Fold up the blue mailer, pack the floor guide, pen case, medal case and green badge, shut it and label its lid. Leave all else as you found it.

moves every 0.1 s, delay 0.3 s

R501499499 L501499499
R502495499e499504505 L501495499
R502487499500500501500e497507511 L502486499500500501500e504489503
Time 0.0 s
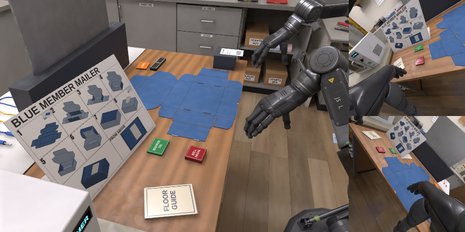C536 R593614494500600500401500489096t515488623i521606624m504606625r487607622l472604602e691570524 L563617398500600500599500511096t515512623i521394624m504394625r487393622l472396602e600607332

R502477500e495503515 L503477500e507483505
R502474499e493497515 L503474500e508482506
R501477499e491492512 L501478499e508484506
R499485498e491494509 L499487498e506491505
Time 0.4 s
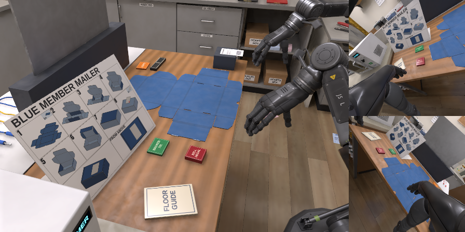C536 R594611494500600500401499489096t515488623i521606624m504606625r487607622l472604602e691571526 L564614398500600500599500511096t515512623i521394624m504394625r487393622l472396602e601605333

R498494498500500499500e493500506 L498496498500500499500
hold
hold
hold
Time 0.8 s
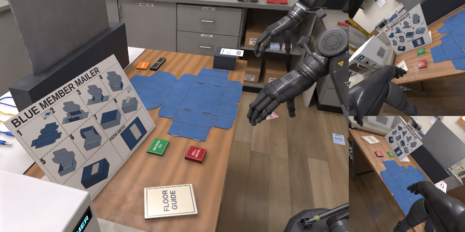C536 R594603494499600500401499489096t515488623i521606624m504606625r487607622l472604602e688569531 L564606398499600500599501511096t515512623i521394624m504394625r487393622l472396602e604599335

R501498499
hold
Lm500502500
Li498500500m500519499r500511501l500502501
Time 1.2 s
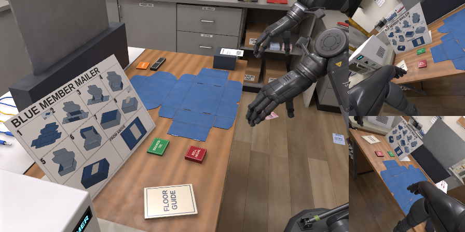C536 R593604494500600500401500489096t515488623i521606624m504606625r487607622l472604602e686570532 L563607398500600500599500511096t515512623i521394624m504394625r487393622l472396602e604599335

Li496500500m500544485r500542494l502524507
Li495500500m502555462r502563467l506554496
Lm502541456r503551448l507561468
Li498500500m502518469l505539455
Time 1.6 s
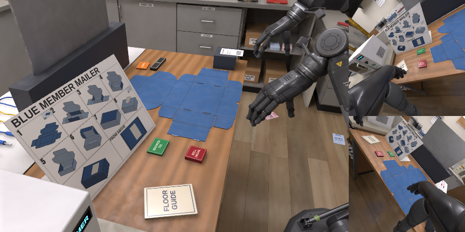C536 R593604494500600500401500489096t515488623i521606624m504606625r487607622l472604602e686570532 L563607398500600500599500511096t515512623i520394624m504406625r487400622l472398603e604599335

Ll501511465
Lm500501494l500500486
Lm500500495r500499495l500499494
Rm500498500 Ll501499496
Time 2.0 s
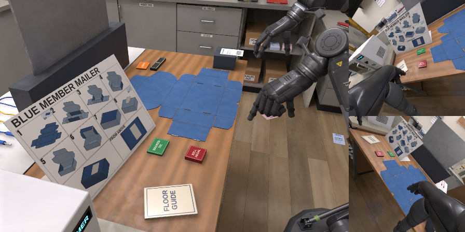C536 R593604494500600500401500489096t515488623i521606624m504606625r487607622l472604602e686570532 L563607398500600500599500512071t515512623i516395624m506456580r490460572l479463570e604599335

Ri498500500m500481499r500489501l500498501
Ri496500500m500456485r500458494l502476507
Ri495500500m502445462r502437467l506446496
Rm502459456r503449447l507439468
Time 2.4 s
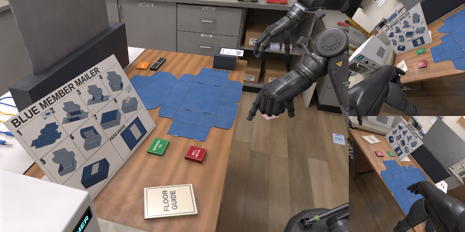C536 R593604494500600500401500489096t515488623i521606624m504605625r487606622l472604602e686570532 L563607398500600500599500511072t515512623i515395624m506457574r490460567l479461560e604599335

Ri498500500m502482469r502477457l505461455
Rl501489465
Rm500499494r500500496l500500486
Rm500500495r500500498l500502495
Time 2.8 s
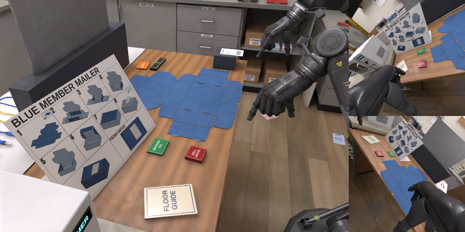C536 R593604494500600500401500489072t515488623i516604624m506545585r490540580l478541587e687570532 L563607398500600500599500511072t515512623i515395624m506457574r490460566l479461560e604599335

Rr500500498l500501497 B503498497
Rr500500498 B509492489
Rr500500498 L500500500 B519482477
Rr500500498l501500499 B528473465
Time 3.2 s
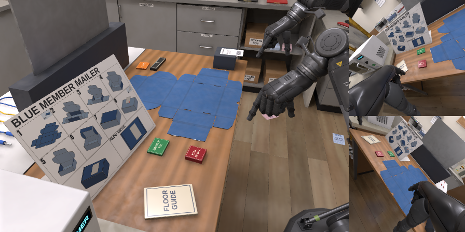C536 R594604494500600500401500489072t515488623i515605624m506543575r490540570l478539562e687570532 L563607398500600500599500511072t515512623i515395624m506457574r490460566l479461560e604599335

B536465455
B541459447
Rr500501499 B546455441
B547453439
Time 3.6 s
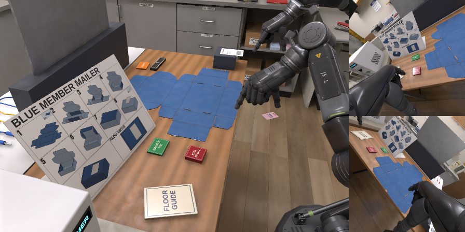C536 R592604507500600500400500496072t515488623i515605624m506543574r490540567l479539560e687570537 L555606414500600500600500504072t515512623i515395624m506457574r490460566l479461560e593599346

B548452437
B546453440
B543457445
B539462451
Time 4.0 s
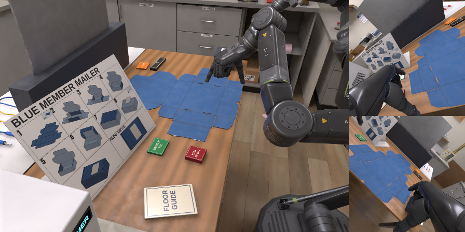C536 R590604540500600500401500513072t515488623i515606624m506543574r490540566l479539560e689570552 L538607454500600500599500487072t515512623i515395624m506457574r490460566l479461560e566599378

B531470460
B523479471
B514488483
R502497496
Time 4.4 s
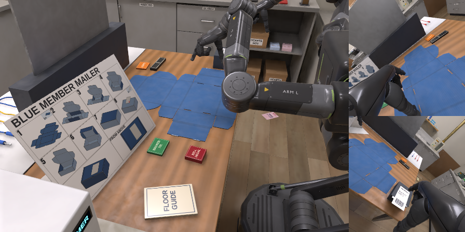C536 R594604569500600499404500528072t515488623i515606624m506543574r490540566l479539560e694570566 L529607493500600500596500472072t515512623i515394624m506457574r490460566l479461560e544599414

hold
hold
hold
hold
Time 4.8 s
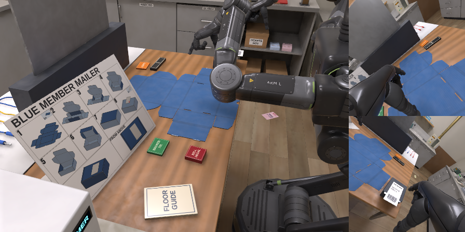C536 R596604576500600500405500532072t515488623i515606624m506543574r490540566l479539560e697569571 L528607502500600500595500468072t515512623i515394624m506457574r490460566l479461560e538599428

hold
hold
hold
hold
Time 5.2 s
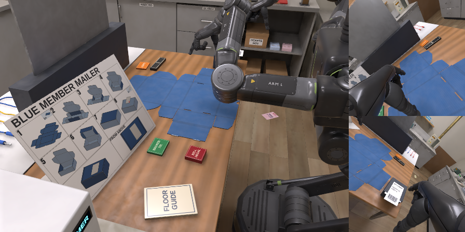C536 R596604576500600500405500532072t515488623i515606624m506543574r490540566l479539560e696570571 L528607502500600500595500468072t515512623i515394624m506457574r490460566l479461560e538599428

hold
R495509490499490502500t500502500i500499500 L503508488502510501500t500498500i500501500e494504477
R489519480499480503500t500507502i500493502 L507518476503520502500t500493502i500507502e489507452
R485525472498474504500t500512501i500489501 L508525466504526502500t500488501i500511501e489513436
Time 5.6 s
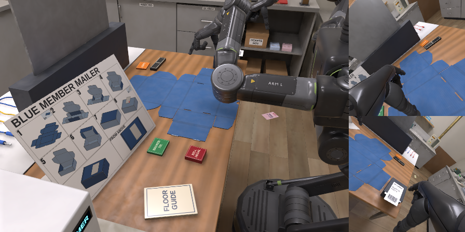C536 R596604576500600500405500532072t515488623i515606624m506543574r490540566l479539560e696570571 L528607502500600500595500468072t515512623i515394624m506457574r490460566l479461560e538599428

R484526471498473504500t500514500i500485498 L509526465504527501500t500486500i500515498e495522438
R485527473498473504500t500511497i500488495 L510527466504528501500t500489497i500512495e502529441
R485528474498472505500t500509492i500489487 L511526467504528502500t500491492i500511487e508533441
R485527474498472505500t500511484i500490485 L510526467505528502500t500489484i500510485e515536444
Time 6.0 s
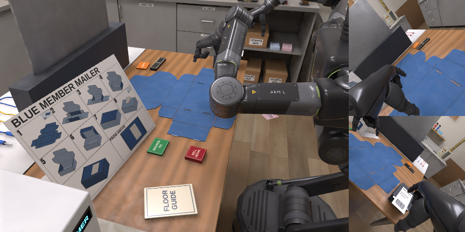C536 R592612569496600497400497506057t515497625i516596626m506543574r490540566l479539560e695575574 L531614493498600504583504445057t515503625i516404626m506457574r490460566l479461560e535602412

R485527473498472505500t501511493i499498501 L510526466505528501500t501489493i500502501e520534444
R484527472498473504500t500511497i501491498m500500498r500500497l500500498 L509526466504528501500t500489497i501509498m500500498r500500497l500500498
R484527473498473504500t500501495i501498495m500500501r500500499l500499500 L508526466504528502500t500499495i501502495m500500501r499500500l500501500
R485528473498472504500t500503498i501495496m500500499r500500499l500500499 L508527467504528502500t499497498i500505496m500500499r500500499l500500499
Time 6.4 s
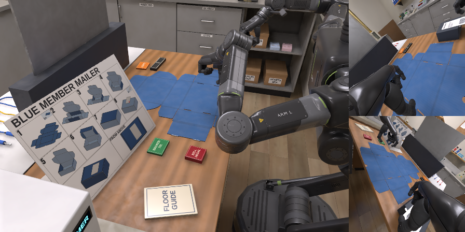C536 R585623558492599492406490467034t516512613i516579611m506543574r490540566l479539560e689582579 L534625481498599511556510418034t516488613i516421611m506457574r490460566l479461560e537615389

R485527474498472504500t500509497i501492499m500500497r500500498l500500498 L509527467504527501500t500491497i500508499m500500497r500500498l500500498
R484527473498473504500t500498498i499503499m500500501r500500501l500500501 L509526467504527501500t500502498i499497499m500500501r500500501l500500501
R485526474498473504500t500501500i500498497m501500500r500501500l501500500 L508525467505527502500t500499500i500502497m501500500r500499500l501500500
R486524476498475504500t501495497i500504497m500500502r500500502l500500502 L507523470505525502500t501505497i500496497m500500502r500500502l500500502
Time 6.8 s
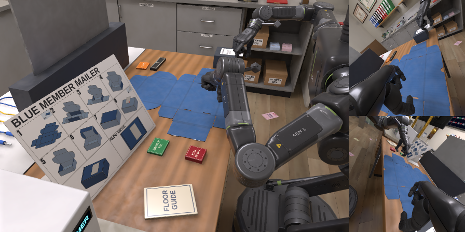C536 R579635547491599486426484435026t516518610i516575611m506543573r490540565l479539559e677592585 L538636468501599517520516403026t516482610i516425611m506457573r490460565l479461559e547623367

R488521479498478504500t500496498i500504498m500500501l500500501 L506520474504522502500t500504498i500496498m500500501
R490517483499483503500 L505516480502518501500
R493513487499487502500 L504512484501514501500
R496506492 L503506491501508500500
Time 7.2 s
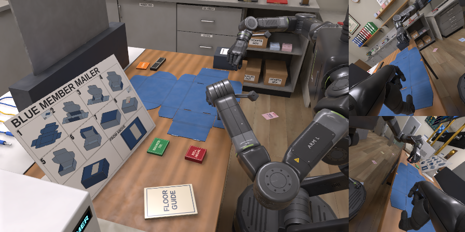C536 R573645537492597479455478414025t516519608i516574608m506543573r490540565l479539559e661605588 L541645456505597522485523404024t516481608i516426608m506457573r490460565l479461559e557626354

R499502497500497501500 L502502496
hold
hold
hold
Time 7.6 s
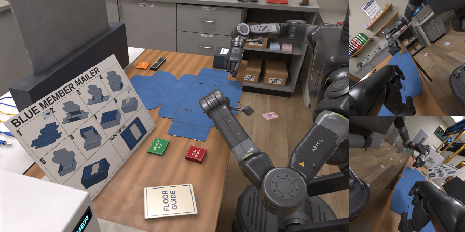C536 R570650533493597477469476408030t516516607i516578607m506543574r490540566l478539560e651613588 L542650450508597523470525408030t516484607i516422607m506457574r490460566l478461560e560628350

hold
hold
R501498499
hold
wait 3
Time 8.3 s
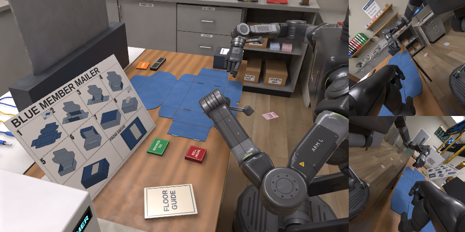C536 R570650533492597477470476408030t516516607i516578607m506543574r490540566l478539560e651613588 L543650450508597523470524408030t516484607i516422607m506457574r490460566l478461560e560628350

Le498490496
Le496484494
hold
hold
hold
